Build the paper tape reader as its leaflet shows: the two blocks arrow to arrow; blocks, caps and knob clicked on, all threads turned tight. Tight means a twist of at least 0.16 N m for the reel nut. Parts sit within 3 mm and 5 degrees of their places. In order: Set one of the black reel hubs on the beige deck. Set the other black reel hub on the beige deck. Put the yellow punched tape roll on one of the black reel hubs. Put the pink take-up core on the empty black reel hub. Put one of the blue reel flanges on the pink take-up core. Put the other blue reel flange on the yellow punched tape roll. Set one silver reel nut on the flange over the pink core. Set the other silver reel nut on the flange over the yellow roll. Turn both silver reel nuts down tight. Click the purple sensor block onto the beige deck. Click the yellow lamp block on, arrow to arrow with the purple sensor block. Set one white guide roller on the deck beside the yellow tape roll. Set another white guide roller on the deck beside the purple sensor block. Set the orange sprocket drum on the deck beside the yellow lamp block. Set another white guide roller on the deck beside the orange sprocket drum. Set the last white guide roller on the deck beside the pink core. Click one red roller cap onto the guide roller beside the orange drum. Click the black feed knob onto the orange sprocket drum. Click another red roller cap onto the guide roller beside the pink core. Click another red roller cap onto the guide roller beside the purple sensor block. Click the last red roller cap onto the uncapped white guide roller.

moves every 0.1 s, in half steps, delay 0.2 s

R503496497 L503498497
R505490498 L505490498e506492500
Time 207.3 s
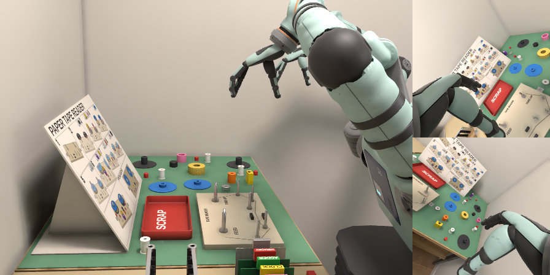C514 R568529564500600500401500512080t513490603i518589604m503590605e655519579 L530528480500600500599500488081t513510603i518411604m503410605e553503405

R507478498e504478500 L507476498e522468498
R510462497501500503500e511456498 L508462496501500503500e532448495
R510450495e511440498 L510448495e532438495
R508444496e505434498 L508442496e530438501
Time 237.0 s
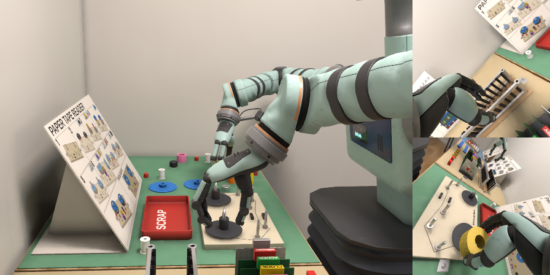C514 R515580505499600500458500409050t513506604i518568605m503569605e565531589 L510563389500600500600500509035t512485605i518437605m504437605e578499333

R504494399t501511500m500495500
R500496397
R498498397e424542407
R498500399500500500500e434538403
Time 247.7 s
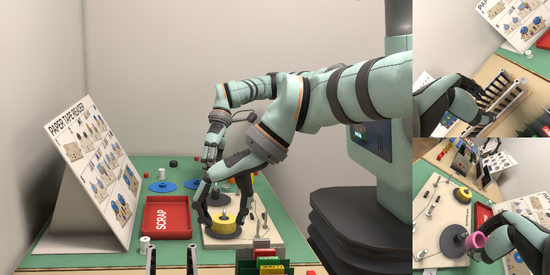C514 R509581502500600500455500410027t513519604i517559605m504558605e559535586 L510563389500600500600500509035t512485605i518437605m504437605e578499333

R505500493
hold
hold
R501506503499500497500
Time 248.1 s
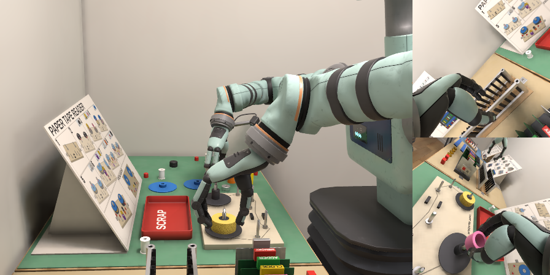C514 R510582497499600500458500409027t513519604i517559605m504558605e555539583 L510563389500600500600500509035t512485605i518437605m504437605e578499333

R500514504
R501518503499500497500
R502522501
R502534501t500512498i500492499m500496499
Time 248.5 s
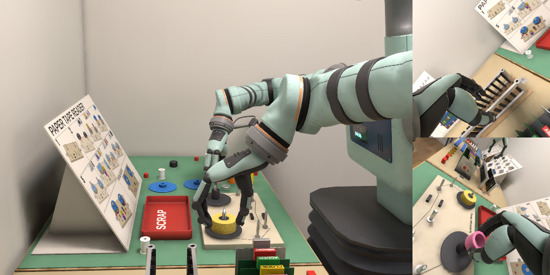C514 R510584498501600499458500409027t513519604i517559605m504558605e555540583 L510563389500600500600500509035t512485605i518437605m504437605e578499333

R502546501t500509498i500494499m500497499
R503540499t500503500i500498500m500499500
R503528499t500499500i500501500m500501500
R502512501t500499500i500502500
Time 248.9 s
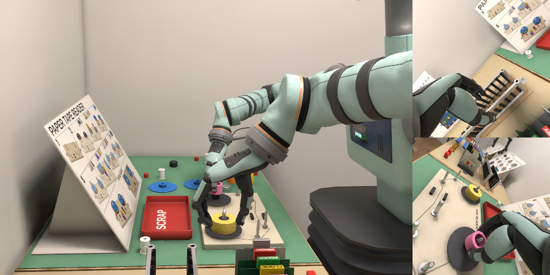C514 R510593498501600499458500409027t513518604i518559605m504558605e556545582 L510563389500600500600500509035t512485605i518437605m504437605e578499333

Rt500498500i500502500m500502500
Rt500498500i500503500m500503500
Rt500498500
Rm500504500
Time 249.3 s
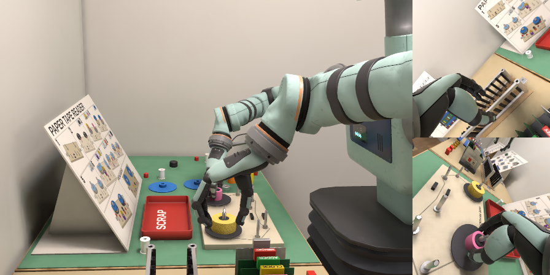C514 R510596498501600499458500409031t513516604i518561605m504560605e557547582 L510563389500600500600500509035t512485605i518437605m504437605e578499333

R502498501
R502488501t500497500i500503500m500504500
R502470501m500503500
R500450506500498500500t500502500i500498500m500499500
R494434521500494500500t501508499i500494499m500496499
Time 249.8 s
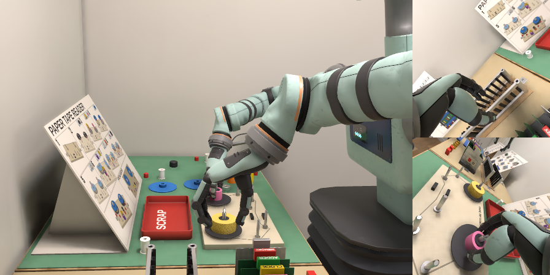C514 R510595498501600499458500409037t512515604i518564605m504564605e557547582 L510563389500600500600500509035t512485605i518437605m504437605e578499333

R488446544500490500500t500505500i500495500m500495500
R477478573501484503500t500504500m500498500
R471504588501482503500t500500501m500499500
R471516589500482500500t500502500i500498500m500499500
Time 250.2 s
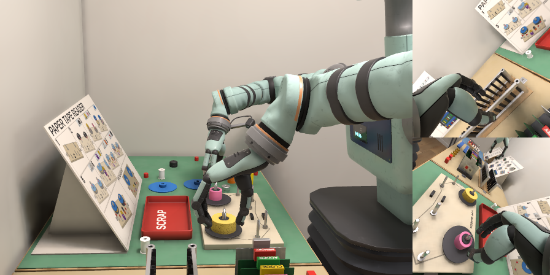C514 R509584503501600499462500407030t513518604i518561605m504562605e558537585 L510563388500600500600500509035t512485605i518437605m504437605e578499333

R471522589500482500500t500499500i500501500
R471524588502484501500i500501500
R476520574502486501500t500499500i500501500
R482514553502490501500
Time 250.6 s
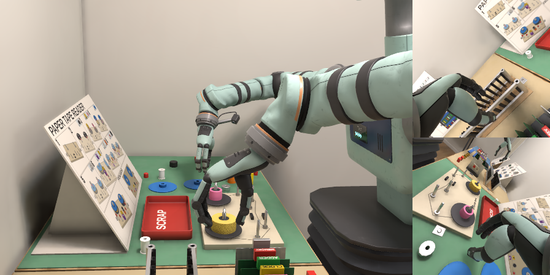C514 R502587523501600499475499403028t513519604i518559605m504561605e564535588 L510563389500600500600500509035t512485605i518437605m504437605e578499333

R490508533502494501500
hold
R502498501
R503498499502500501500
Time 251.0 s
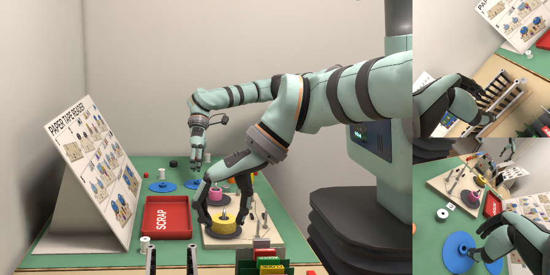C514 R497591536500600499483499401030t513518604i518561605m504561605e565537588 L510563389500600500600500509035t512485605i518437605m504437605e578499333

hold
R503504499
R503514499
R503528499
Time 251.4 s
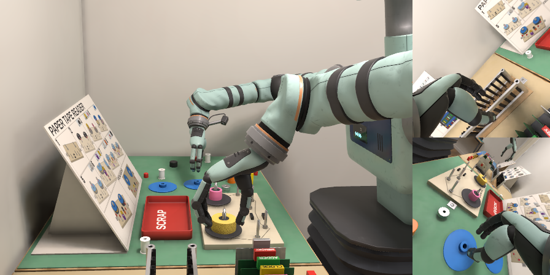C514 R497591536500600500483500401030t513518604i518561605m504561605e565537588 L510563389500600500600500509035t512485605i518437605m504437605e578499333

R503542499502500501500
R503542499
R503530499
R502516501t500505500i500495500m500495500
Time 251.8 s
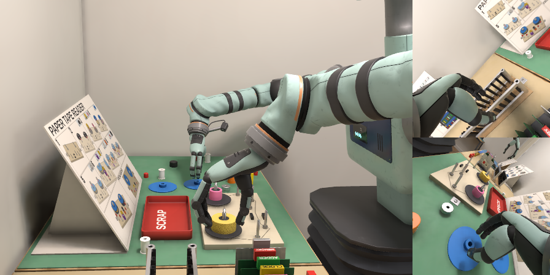C514 R497598536500600500483500401030t513518604i518561605m504561605e564541587 L510563389500600500600500509035t512485605i518437605m504437605e578499333

hold
R503502499i500495500m500495500
Rt500504500i500494500m500495500
Rt500499500i500495500m500495500
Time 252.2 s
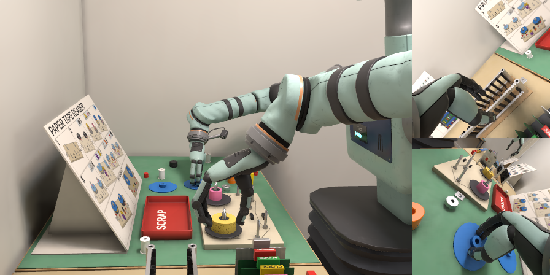C514 R498602536500600500483500401024t513521604i518558605m504557605e564544587 L510562389500600500600500509035t512485605i518437605m504437605e578499333

Ri500494500m500495500
Ri500493500m500495500
Ri500493500m500495500
R503494503t500501500i500499500m500495500
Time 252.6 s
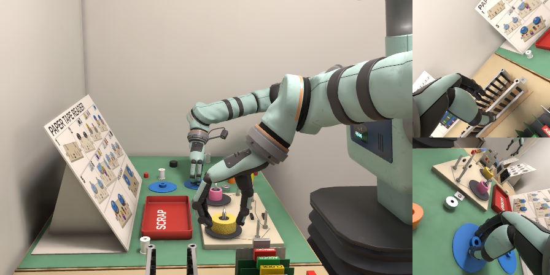C514 R497602536500600500483500401019t513521605i518554606m504552605e564544587 L510563388500600500600500509035t512485605i518437605m504437605e578499333

R503480503m500494500
R505462493t500506499i500496498m500499499
R508446479t501511498i499493498m500499498
R515438459m500499498
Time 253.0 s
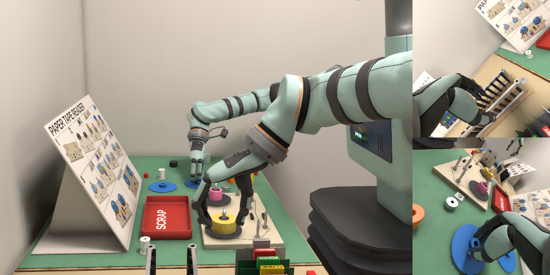C514 R498601536500600501483501401017t513519605i518550606m503548606e564543587 L510563389500600500600500509035t512485605i518437605m504437605e578499333

R525440434
R531448418i500493498m500497499
R534456410t500511497i500492497
R533464406t500512497m500496498
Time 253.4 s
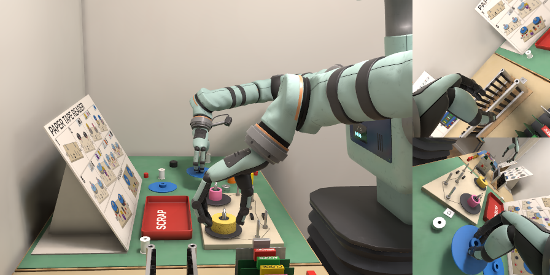C514 R500589527500600501483501401015t513521605i517549606m503548605e563536588 L510562389500600500600500509035t512485605i518437605m504437605e578499333

R534470404i499492497
R531486418t501512497
R522508442
R514514469
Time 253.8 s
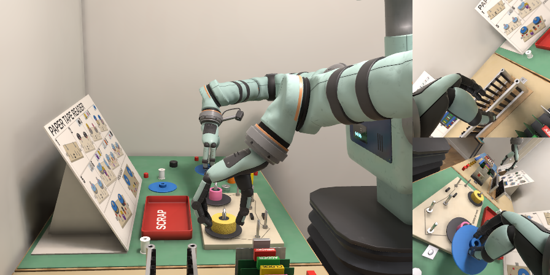C514 R507581506500600501483501401014t512521605i518548605m503548605e556536584 L510563389500600500600500509035t512485605i518437605m504437605e578499333

R506506489
hold
hold
hold
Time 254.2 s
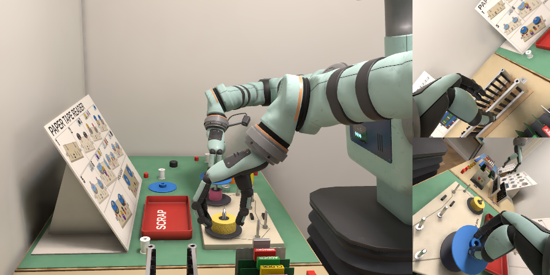C514 R510583498500600501483501401014t512521605i518548605m503548605e552540581 L510563389500600500600500509035t512485605i518437605m504437605e578499333

R503498499497500497500
R501500496494500493500
R501502496493500491500
R501504498495500492500
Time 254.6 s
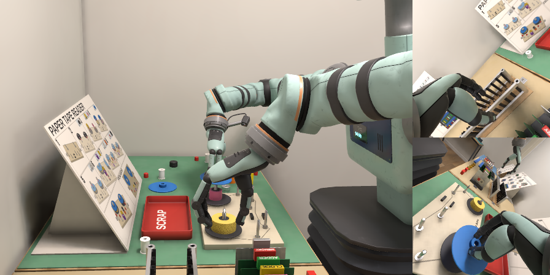C514 R510583498502600499483499401014t512521605i518548605m503548605e552540581 L510563389500600500600500509035t512485605i518437605m504437605e578499333

R501506498498500495500
R503508499499500497500
R502506501
R502500501
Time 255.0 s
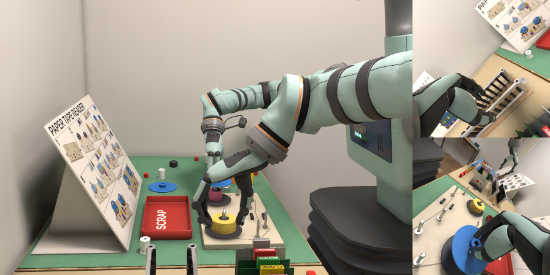C514 R510585497507600496483497401014t512521605i518548605m503548605e552542581 L510563389500600500600500509035t512485605i518437605m504437605e578499333

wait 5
R503496499
hold
hold
R502508501
R502518501t501509498i500494498m501497499
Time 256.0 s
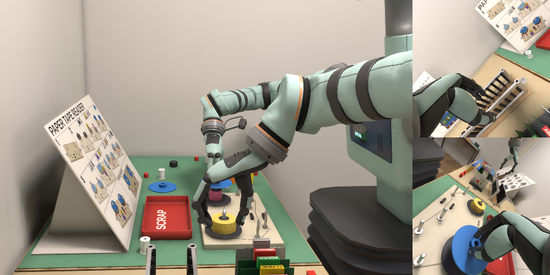C514 R510586497507600496483497401014t512521605i518548605m503548605e552543580 L510563389500600500600500509035t512485605i518437605m504437605e578499333

R503518499t500503500i500498500m500499500
R503512499t500499500i500501500m500501500
R502506501t500499500i500501500m500501500
Rt500499500i500502500m500502500
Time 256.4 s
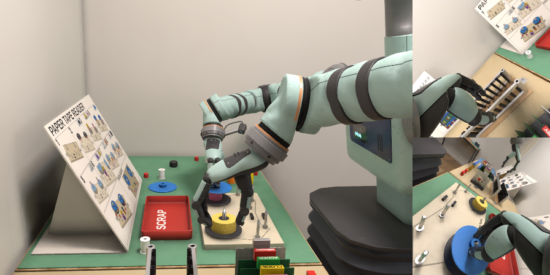C514 R510589497507600495483497401016t512520605i518549606m503548605e552545580 L510563389500600500600500509035t512485605i518437605m504437605e578499333

Rt500498500i500503500m500503500
Rt500496500i500506500m500506500
Rt501497500i500507500m500508500
Rt501500500
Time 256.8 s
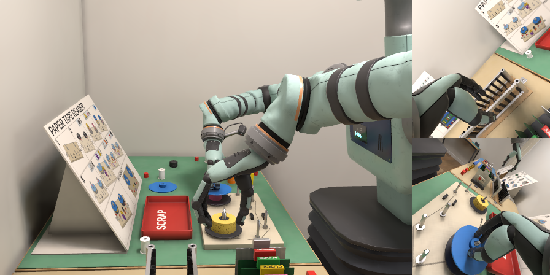C514 R510590497507600495483497401020t512518605i518551606m503551605e553545580 L510563389500600500600500509035t512485605i518437605m504437605e578499333

R502494501t501503500m500503500
R502478501t500501500i500504500m500504500
R496462505t500501500
R469468525501500503500
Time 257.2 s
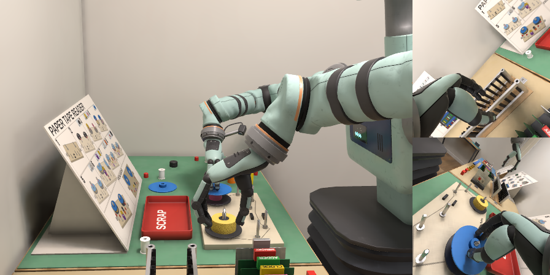C514 R510589497507600495483497401027t513518605i518558606m503558605e553545580 L510563389500600500600500509035t512485605i518437605m504437605e578499333

R441482548502500505500
R426494560502500505500
R423502563502500505500
R423506563502500505500
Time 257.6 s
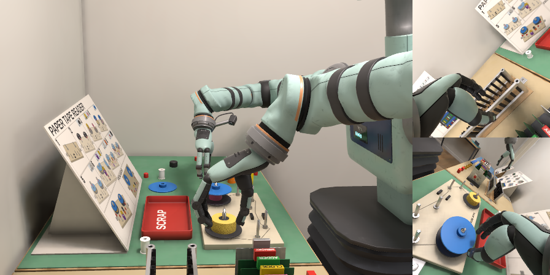C514 R501584504505600497483497401030t513518605i518561606m503561605e552541581 L510563388500600500600500509035t512485605i518437605m504437605e578499333

R424510561504500506500
R424514559504500506500
R427516558504500506500
R444518547504502506500
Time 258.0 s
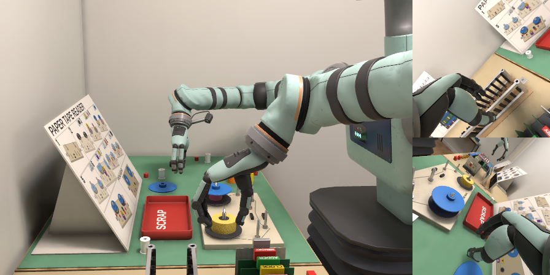C514 R483586519502600498484498401030t513518605i518561606m503561605e548543578 L510563389500600500600500509035t512485605i518437605m504437605e578499333

R463518531
R482510514
hold
R502498501
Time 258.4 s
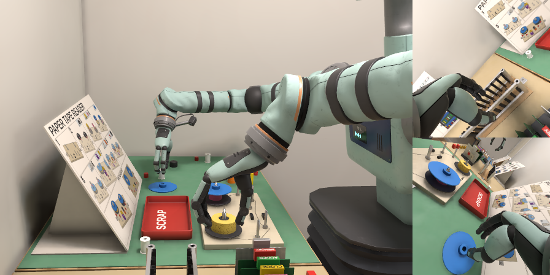C514 R472591528500600499483499401030t513518605i518561606m503561605e543545573 L510563389500600500600500509035t512485605i518437605m504437605e578499333

hold
R503498499
R503508499
R502522501
R502534501
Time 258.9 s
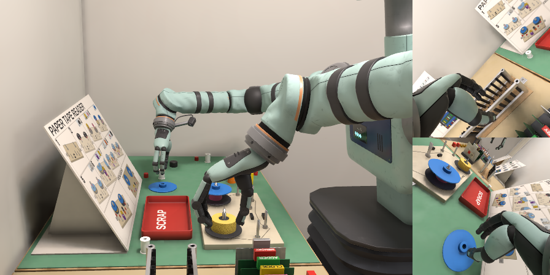C514 R472591528500600500483500401030t513518605i518561606m503561605e543546573 L510562389500600500600500509035t512485605i518437605m504437605e578499333

R502542501
R504536501
R504524501t500504500i500496500m500497500
R503512499t500507500i500493500m500494500
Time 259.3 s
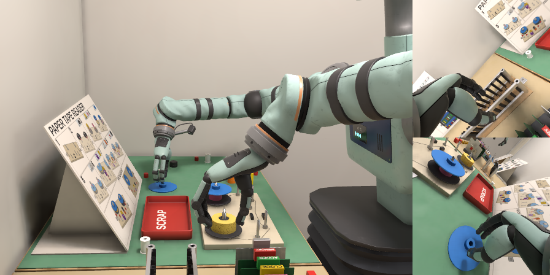C514 R472599528500600500483500401030t513518605i518561606m503561605e543550571 L510563389500600500600500509035t512485605i518437605m504437605e578499333

hold
R502502501t500506500i500492500m500494500
Rt500506499i500492499m500494499
Rt500501500i500491499m500494500
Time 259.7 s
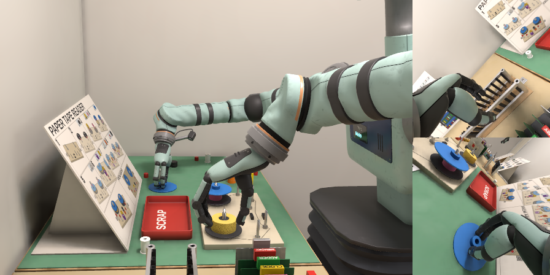C514 R472602528499600500483500401021t513522605i518557606m503556606e543551570 L511562388500600500600500509035t512485605i518437605m504437605e578499333

Ri499496499m500495500
Rt500505499i499495499m501500500
Rt501511497i499495498m501500499
R502490501t501514496i499492497m501499498
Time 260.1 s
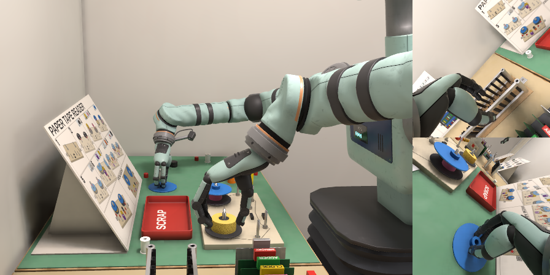C514 R472602528499600500483500401016t512522605i518552606m503551606e543551570 L510563388500600500600500509035t512485605i518437605m504437605e578499333

R502476501500498500500t502515496
R508460490t501513496m500497498
R517452477t501511497m500497499
R530454456t501509498i500493498m500498499
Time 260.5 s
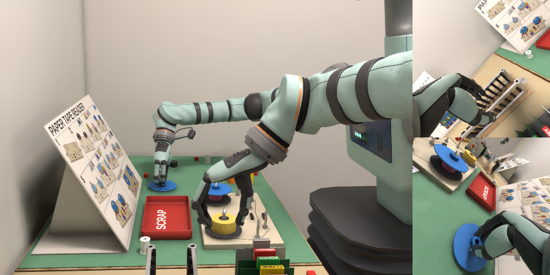C514 R472600528500600500483500401015t513524605i518552606m504552605e543550571 L510563389500600500600500509035t512485605i518437605m504437605e578499333

R542460433t501510497i500492497m500497499
R549468420t501511497i500491497
R551474415t501513496
R553480415
